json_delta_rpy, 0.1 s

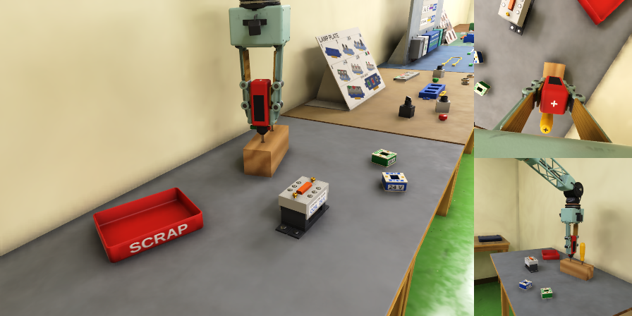R 1045 242 146, 1 0 -100, 95 31 1, 41. Base. Camera 575 903 393, 59 -70 -41, -78 -62 -6

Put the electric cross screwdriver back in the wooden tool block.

{"arm": {"position": {"x": 0.1, "y": 0.0, "z": -0.5}, "grip": 0.36}}
